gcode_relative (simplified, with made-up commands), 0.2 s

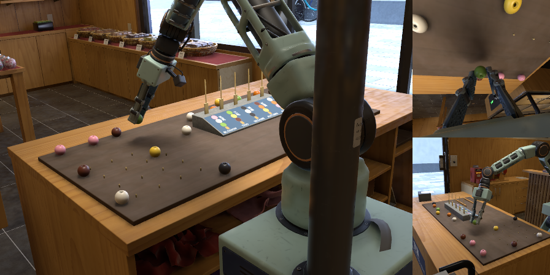R 715 -65 96, 42 24 -87, -50 87 0, 28. Base. Camera -352 532 468, 74 -58 -35, -63 -77 -5

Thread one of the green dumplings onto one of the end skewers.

G91 G1 X-9.3 Y-36.6 Z24.4 A0.0 B-0.1 C-1.7 S22.0
